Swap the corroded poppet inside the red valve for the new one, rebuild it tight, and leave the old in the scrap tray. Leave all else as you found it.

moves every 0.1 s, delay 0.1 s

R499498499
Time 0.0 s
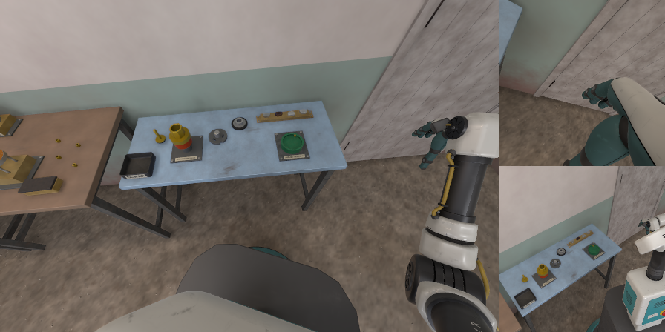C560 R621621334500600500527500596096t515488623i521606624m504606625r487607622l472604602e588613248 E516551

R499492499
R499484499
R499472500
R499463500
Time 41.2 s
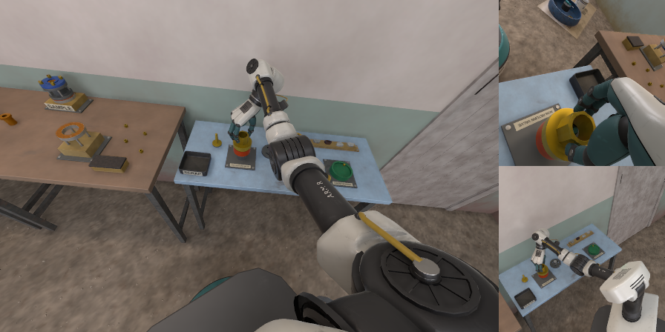C553 R505630386500600499415499448041t515519625i525574626m507574626r490543556l478542551e534587324 E470545

R499493499501512500500t499495499i499505499m500505499
R500497498500520499500t500493499i499507499m500507499r500499502l500499501
R501500498500531500500t501496500i499504499m500504499r500498506l501498505
R501500498500540500500i500501500r500498504l500499504
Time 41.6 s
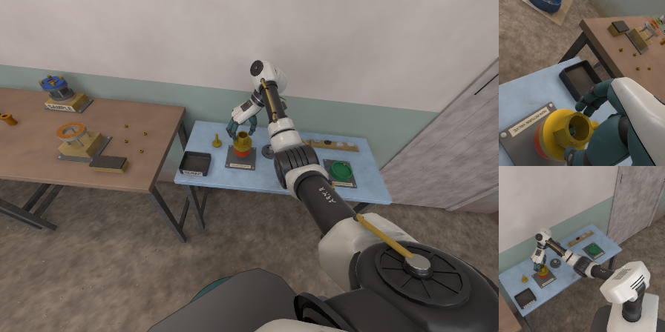C553 R505629387500600500403500474054t514513624i524581625m507581625r490542558l478540553e541595320 E470545

R500500497500546500500r500497504l500499503
R499500498500549500500t500501500r500499505l501498503
R499500498500551500500
R499500498500551500500r500501503l501499502
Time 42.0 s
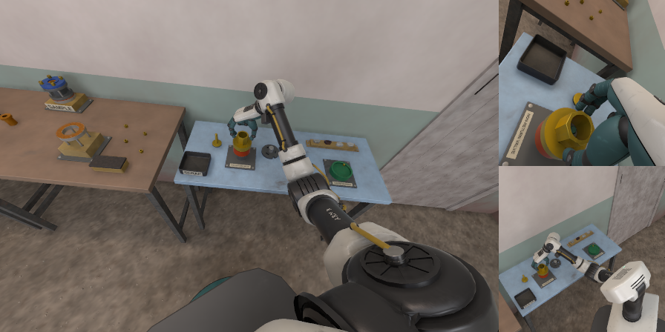C553 R505630387501600499409501542053t515513624i524580625m507581625r490540564l479538557e549610308 E470545

R499500499501551500500l500500501
R499500499501552500500r500500501l500501501
R499500499500552500500
R500500499499552499500l500501501
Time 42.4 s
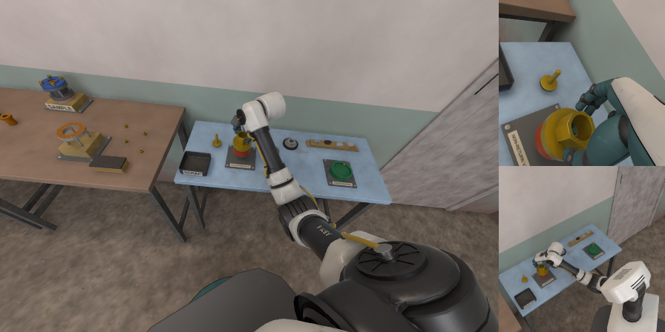C553 R505631387499600500462500592053t515513624i524580625m507581625r490540566l479539559e539618298 E470545

R500500499499553499500
R499500498500552499500
R499499498500537499500
R499499498500516498500
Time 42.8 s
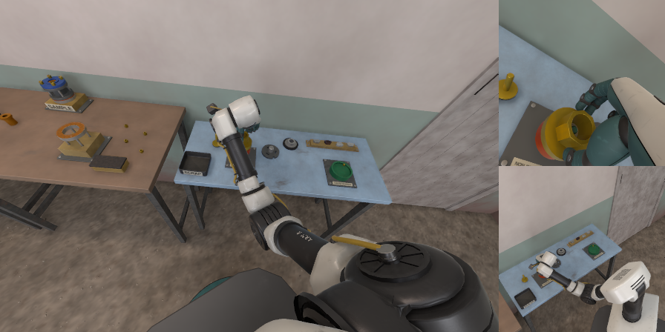C553 R506631387499600500528500596053t515513624i524580625m507581625r490540566l478539559e523618295 E470545

hold
hold
Rt500503500i500498500m500498500
R499498499499499500500t500505500i500495500m500495500
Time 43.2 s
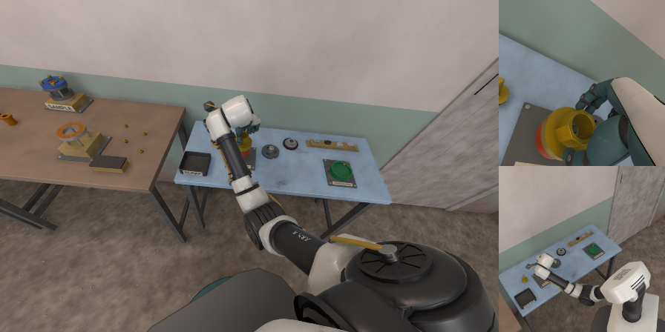C553 R505631386500600500532500595052t515514624i524580625m507580625r490540566l478539559e522617295 E470545

Ri500495500
R500498499500499500500t500504500i500495500m500495500
R500498499500498500500t500504500i500495500m500496500
R500498499500495500500i500501500m499500500
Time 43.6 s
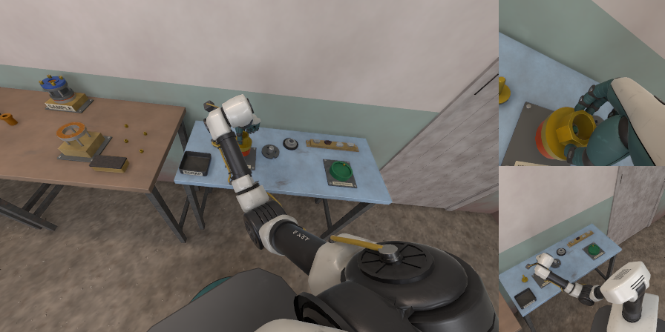C553 R505631387500600500530500595042t515518624i524575625m507575625r490540566l478539559e522617295 E470545

R499498498500487500500t500502500i500498500m500499500
R500498498500477500500t501510499i499494499m500495499r500501498l501500499
R500498499500464500500t500518496i499489498m500491497r500500497l501500497
R500498499500455501500t500520495i499487497m500490497r500500497
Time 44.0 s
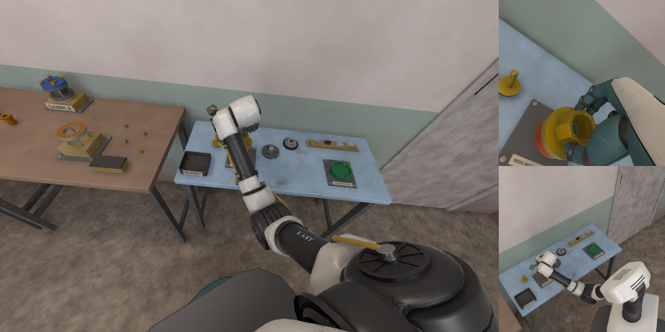C553 R505631387501600499498501600039t517520624i524575625m506573625r490540564l479539558e529619295 E470545

R500498499500450501500t499521495i499486497m500490497r500500497l501500497
R499498499500448501500r500500497
R499498499500448501500r500500497l500500498
R500498498500449501500r500500497l500500498
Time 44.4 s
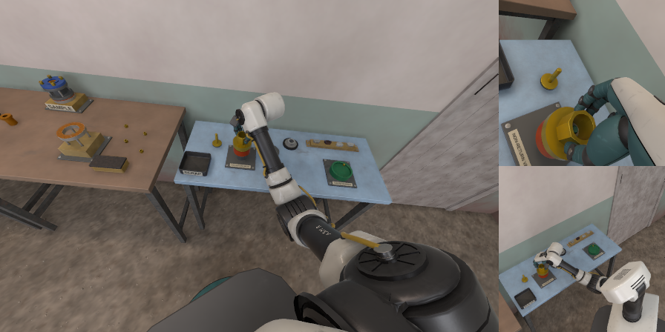C553 R505631387501600499432501573038t516521624i524574625m506573625r490540561l479539555e546615302 E470545

R500498498500449501500
R500498499500448501500i499488498r500501497l500501498
R500498499500448501500
R500498499500450501500t499518496i498489498m500492498
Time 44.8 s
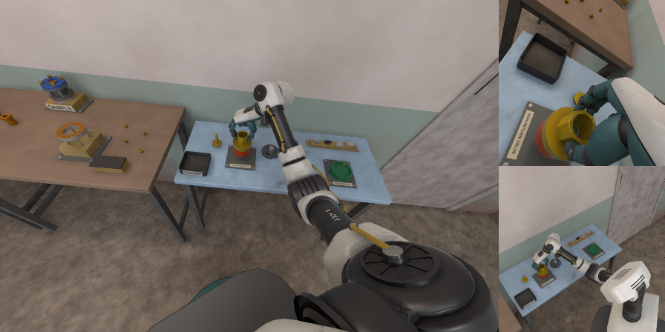C553 R505631387500600500400500499038t516521624i524574625m506573625r491541557l479540552e547604314 E470545

R500498498500455500500t499520495i498488498m500490498r499501499l500501499
R500497499500462500500t499518496i498489498m500491498
R500497499500467500500t499517496i499489498m500492498r499501499l500501499
R500494498500479500500t499519495i499488497m500491497r500501499l500501499
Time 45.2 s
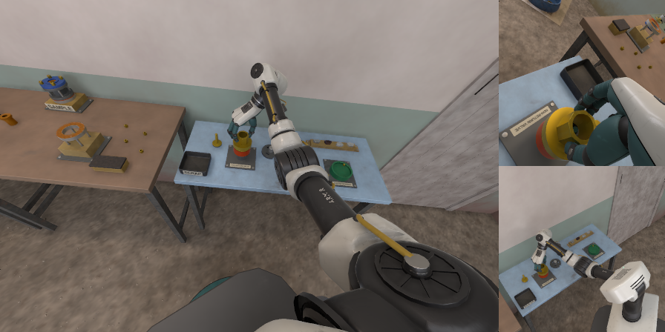C553 R505631387500600499412500452038t516521624i524574625m506573625r490542557l478541551e535588324 E470545

R500491498501491500500t499520495m500490497r500502499
R500491498
Ri498488498
hold
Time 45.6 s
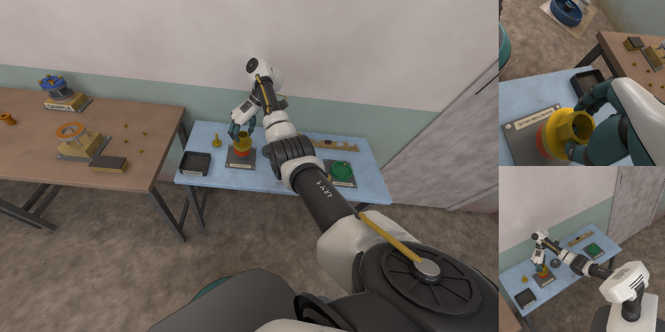C553 R505631386500600500416500446038t515521624i524574625m506573625r490543556l478542551e533586324 E470545

hold
R500497497
hold
hold
hold
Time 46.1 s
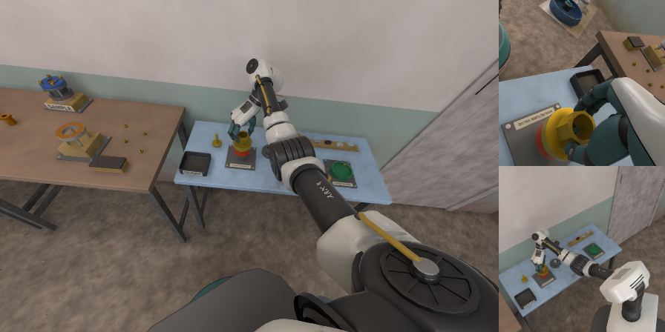C553 R505631386500600500416500446038t515521624i524573626m506573625r490543556l478542551e533587324 E470545

R500498498
hold
hold
hold
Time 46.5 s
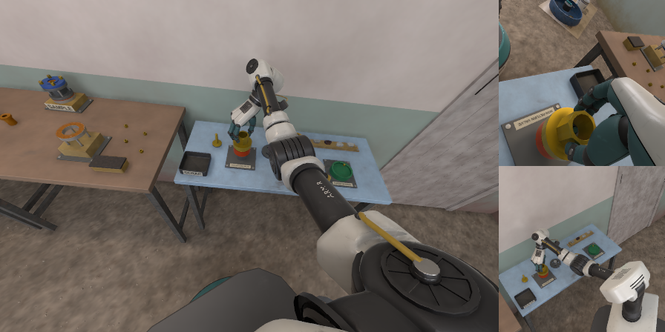C553 R505631386500600500416500446038t515521624i524573626m506573625r490543556l478542551e533586324 E470545

R500498498
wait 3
R500494498500501500500t500518496i498490498m500492498
R500491498t500507499i499496499m500497499
R500491499500503500500t500499500i500501500m500501500
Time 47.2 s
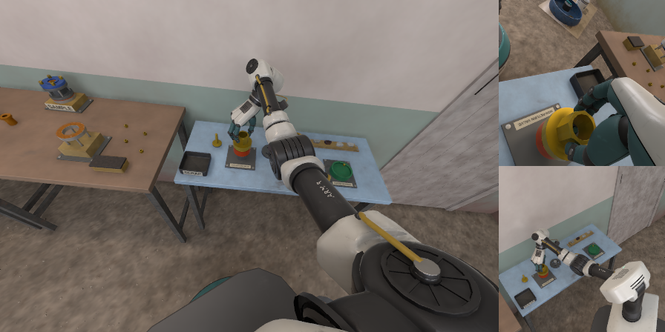C553 R505631386500600500415500447038t515520624i524574626m506573625r490543556l478542551e534587324 E470545

R499492498500506500500t500497500i500503500m500503500
R499493498501512500500t500496500i500504500m500504500
R500498497500519500500t500493500i500506500m500506500r500498504l500499503
R501501498500530500500t500495500i500504500m500504500r500499503
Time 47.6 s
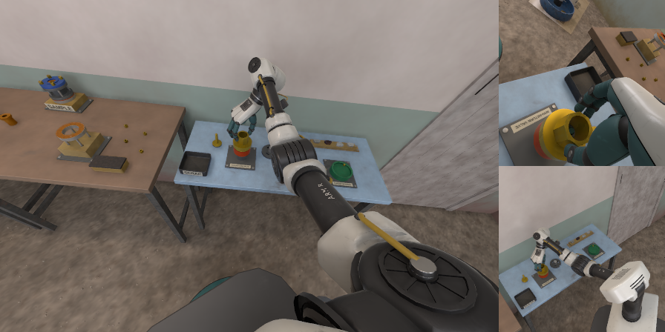C553 R505629387500600500409500458046t515517624i524578626m506577626r490543556l478542551e538592322 E470545

R501501499500540500500r500498507l501498506
R500500498500546500500r500500504l500499503
R499499498500549500500t500501500r500500504l500500503
R498500498500551500500r500500502l500500502
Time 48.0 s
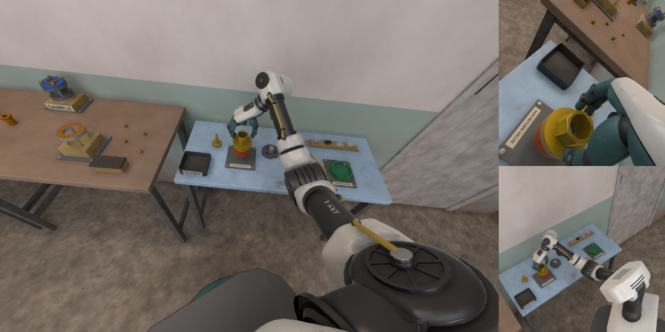C553 R505630386501600500401501515053t515513624i524581626m506580626r490541562l478540556e549606311 E470545

R499500498500551500500r500500502
R499500499500551500500
R499500499500551500500r500499501l501500501
R499500499500552500500r500499501
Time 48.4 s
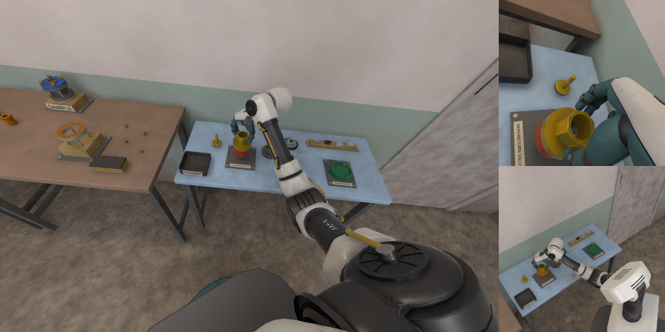C553 R505630387500600499437500578052t515514624i524581626m506580626r490541564l478540558e544617300 E470545

R500500499500552499500
R499500499500552499500r500500501l500499501
R499500498500551499500r500500501
R499500498500537499500
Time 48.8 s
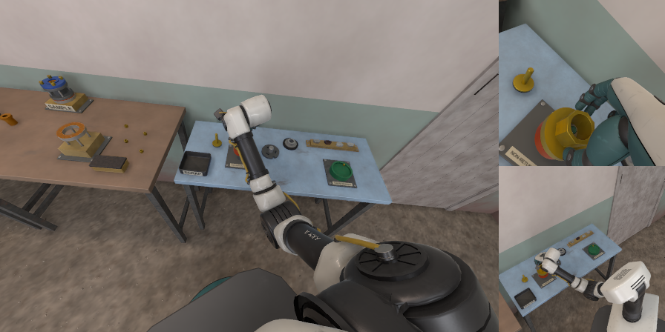C553 R505631387499600500507500600052t515514624i524581626m506580626r490540566l478539559e526618295 E470545

R499499498499517498500
hold
hold
R500499499500499500500t500502500i500498500m500497500
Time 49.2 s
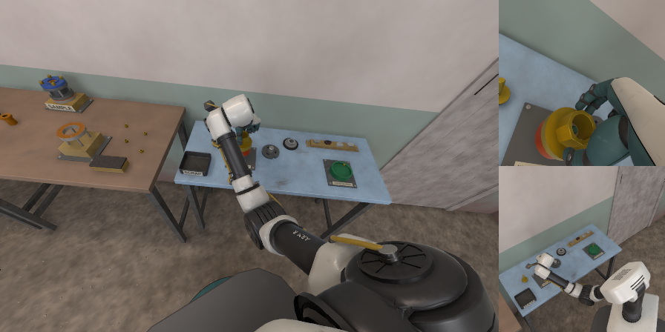C553 R505631386500600500531500595052t515514624i524581626m506580626r490540566l478539560e522617295 E470545

Rt500505500i500495500m500494500
R500499499500499500500i500494500
R499498499500498500500t500504500i500494500m500494500
R499498499500498500500t500504500i500493500m500494500
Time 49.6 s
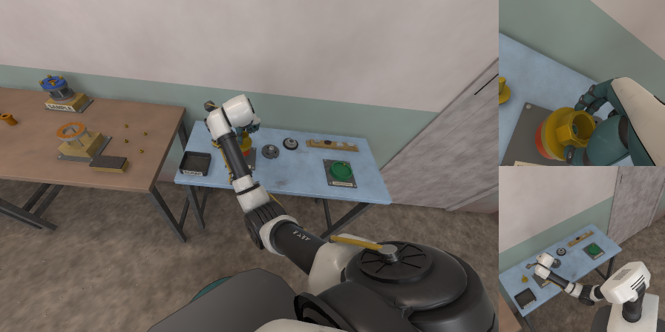C553 R505631387500600500529500596043t515518624i524576626m506575626r490540566l478539560e522617295 E470545

R499498498500496500500t500504500i500498500m500499500
R499498498500487500500t500504499i499496499m500497499
R500498498500477500500t501512497i499492498m500493497r500500497l501501498
R500498499500465500500t501519495i499487497m500489496
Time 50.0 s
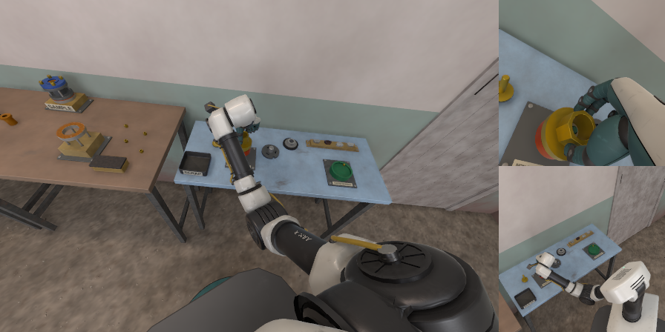C553 R505631387500600500516500599040t516519624i524575626m506574626r490540566l478539560e526619295 E470545

R500498499500455500500t500520495i499487497r500500497l501501497
R499498498500450501500t499521495i498487497m500489497r500500497
R499497498500448501500r500500497l500500498
R500497498500447501500r500500497l500500498
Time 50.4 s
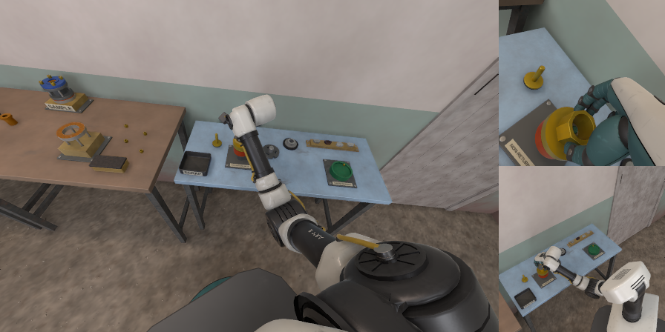C553 R505631387500600500454501589038t516520624i524574625m506573625r490540562l479540556e543617300 E470545

R500498498500448500500r500500497l500500498
R500498498500448500500
R500497498500449501500r500501497l500501498
R500497499499449501500
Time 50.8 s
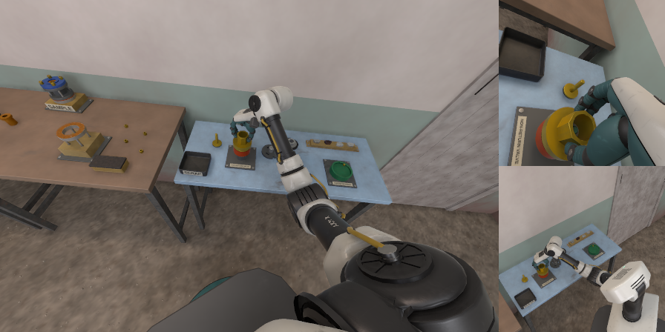C553 R505631387501600500406501534038t515520624i524574625m506573625r490540559l479540554e549607310 E470545

R500497499499450501500
R500497499500455501500t500518496i499488498m500490497r500501499l500501498
R500497499501462500500t499516497i499489498m500492498
R500496498501467500500t498514497i499490498m500493498
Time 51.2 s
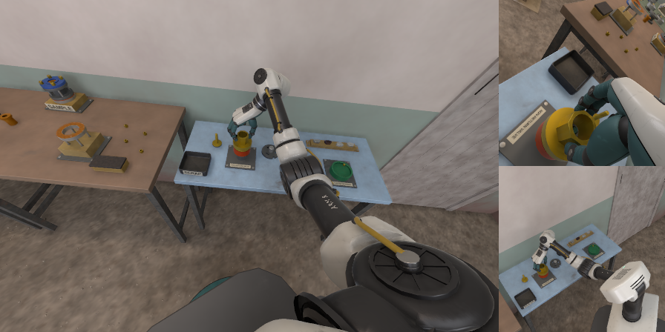C553 R505631387500600500407500462038t516520624i524574626m506572625r490542557l478542551e538592322 E470545

R500493498500479500500t498516497i499489498m500492498r499501499
R500490498t499519496i499488498m500490497
Rt499521495i499488497
Rm500489496
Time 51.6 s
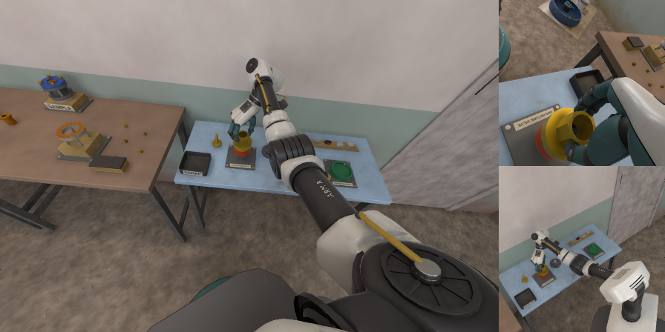C553 R505630386500600499416500446038t515520624i524573626m506573626r490543556l478542551e533586324 E470545

hold
hold
R500497497
hold
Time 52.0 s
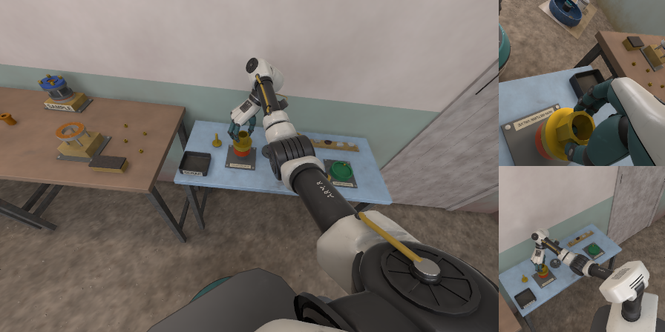C553 R505631386500600500416500446038t515520624i525573625m506573625r490543556l478542551e533586324 E470545

hold
hold
R500498498
hold
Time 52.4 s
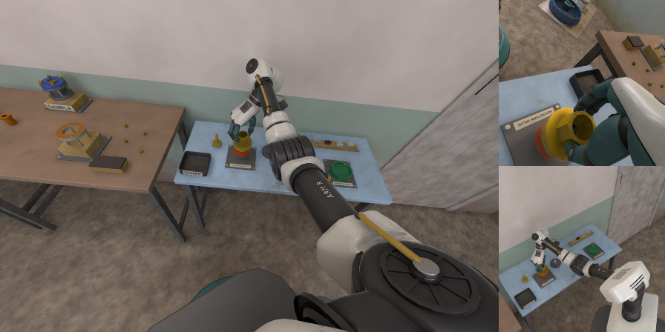C553 R505631386500600500416500446038t515520624i525573625m506572625r490543556l478542551e533586324 E470545

hold
hold
R500498498
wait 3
R500494498t500517496i498490498m500491497
R500491498500501500500t500506499i499496499m500497499
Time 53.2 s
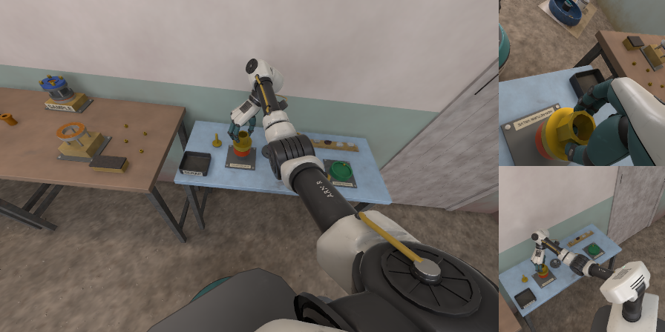C553 R505631386500600500416500446038t515520624i524573625m506572625r490543556l478542551e533586325 E470545

R500491499500503500500t500499500i500501500m500501500
R500491498501506500500t500497500i500503500m500503500
R500492498501512500500t500495500i500504500m500504500
R501498497500519500500t500494500i500506500m500507500r500498503l500499501
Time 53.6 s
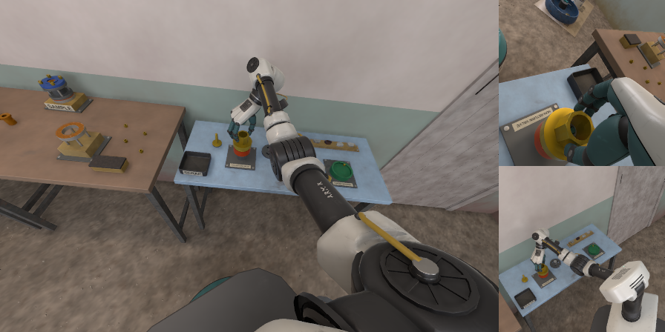C553 R505629386500600500412501452044t515517624i524576625m507575626r490543556l478542551e536590323 E470545

R500501498499530500500t500496500i500504500m500505500r500498506l501498505
R500501499500540500500i499502500r500498506l500498504
R500500498500546500500r500500503l501499506
R500500497500549501500r500500502
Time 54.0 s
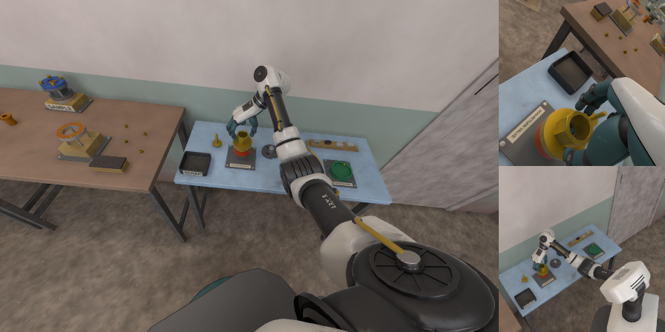C553 R505629387501600500400501497053t515513624i524581625m507581626r490540562l478540555e547603314 E470545

R499500498500551501500m500499500r500500502l501499504
R499500499500551500500l500500502
R498500499500551500500r500500502l500500501
R499500499500551500500r500500502
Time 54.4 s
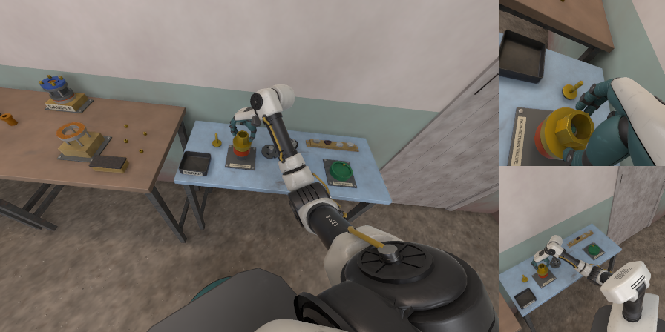C553 R505630387500600500430500572053t515513624i524581625m507580626r490540564l478539559e547615303 E470545

R499500499500552499500
R499500499500552499500
R499500498500552499500
R500501498499551499500
